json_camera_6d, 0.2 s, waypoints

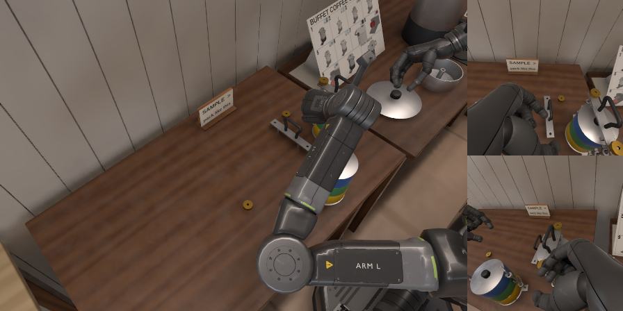R 447 -188 888, -40 90 16, -73 -42 53, 20, tips 15 29 124, 21 65 125, 4 64 125, -12 65 121, -27 68 110. L 234 -118 840, 47 9 88, 81 34 -47, 23, tips 15 -21 124, 15 -73 125, 6 -43 74, -10 -40 66, -21 -39 59. Base. Camera 883, -1 -59 -81
{"right": {"position": [0.447, -0.188, 0.888], "rotation": [-0.548, -0.099, -0.831, -0.732, -0.423, 0.534], "gripper": 0.020, "thumb": [0.015, 0.029, 0.124], "index": [0.021, 0.065, 0.125], "middle": [0.004, 0.064, 0.125], "ring": [-0.012, 0.065, 0.121], "little": [-0.027, 0.068, 0.110]}, "left": {"position": [0.234, -0.118, 0.840], "rotation": [0.341, -0.936, -0.091, 0.811, 0.342, -0.474], "gripper": 0.023, "thumb": [0.015, -0.021, 0.124], "index": [0.015, -0.073, 0.125], "middle": [0.006, -0.043, 0.074], "ring": [-0.010, -0.040, 0.066], "little": [-0.021, -0.039, 0.059]}, "base": [0.000, 0.000, 0.000]}

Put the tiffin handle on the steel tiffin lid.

{"right": {"position": [0.447, -0.188, 0.888], "rotation": [-0.548, -0.100, -0.831, -0.732, -0.422, 0.534], "gripper": 0.021, "thumb": [0.015, 0.029, 0.125], "index": [0.021, 0.065, 0.125], "middle": [0.004, 0.064, 0.125], "ring": [-0.012, 0.065, 0.121], "little": [-0.027, 0.068, 0.110]}, "left": {"position": [0.227, -0.134, 0.847], "rotation": [0.198, -0.980, -0.036, 0.884, 0.194, -0.425], "gripper": 0.023, "thumb": [0.014, -0.020, 0.124], "index": [0.015, -0.073, 0.125], "middle": [0.006, -0.044, 0.074], "ring": [-0.010, -0.040, 0.066], "little": [-0.021, -0.039, 0.059]}, "base": [0.000, 0.000, 0.000]}
